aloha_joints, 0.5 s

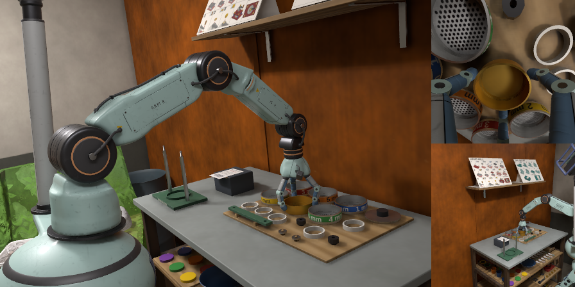R joints -6 57 67 -1 49 -112, 620 62 36, 0 0 -100, -47 88 0, 93, tips 0 -56 146, 46 26 147, -46 27 147. Torso joints 299. Base. Camera -178 -878 498, 48 86 -19, 85 -50 -12
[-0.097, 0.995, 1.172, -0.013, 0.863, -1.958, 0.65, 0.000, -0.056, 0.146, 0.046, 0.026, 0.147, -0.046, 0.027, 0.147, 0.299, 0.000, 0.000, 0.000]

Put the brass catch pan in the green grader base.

[-0.097, 0.991, 1.174, -0.013, 0.865, -1.959, 0.52, 0.000, -0.040, 0.145, 0.023, 0.012, 0.142, -0.023, 0.012, 0.142, 0.299, 0.000, 0.000, 0.000]
